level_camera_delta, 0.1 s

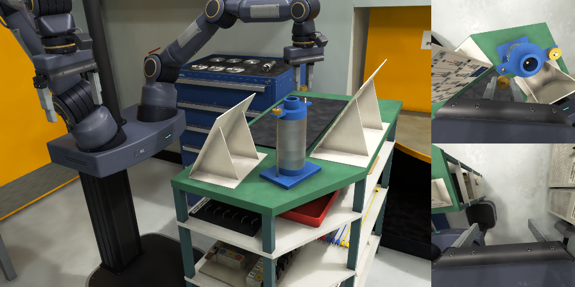R -323 236 756, 0 100 0, -54 0 -84, 110. L 246 324 1097, 0 100 0, -96 0 -26, 27. Base. Camera 1453, -3 42 91, 100 7 0

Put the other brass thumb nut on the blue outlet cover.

R500500500500500500500 L501506494500500500473 B500500500
